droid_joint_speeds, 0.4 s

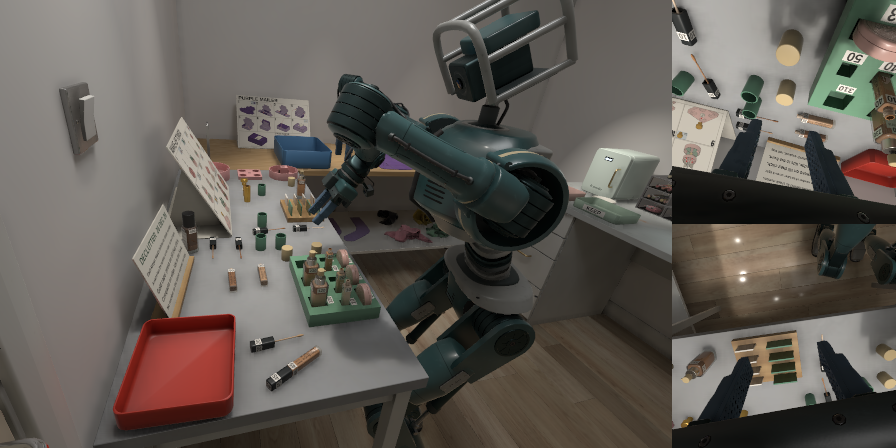R joints 105 81 -78 127 109 -110 30, 310 -330 1031, 0 0 -100, -34 94 0, 68. L joints 113 -1 -107 115 74 -83 131, 386 -47 937, 58 7 -81, -21 97 -7, 46. Torso joints 336. Base. Camera 404 765 1305, -8 -90 -43, -99 4 11

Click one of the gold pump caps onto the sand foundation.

[0.00, 0.00, 0.00, 0.00, 0.00, 0.00, 0.00, 0.39, -0.33, 0.14, 0.08, -0.63, 0.48, 0.07, 0.36, 0.58, 0.000, 0.000, 0.000, 0.000]
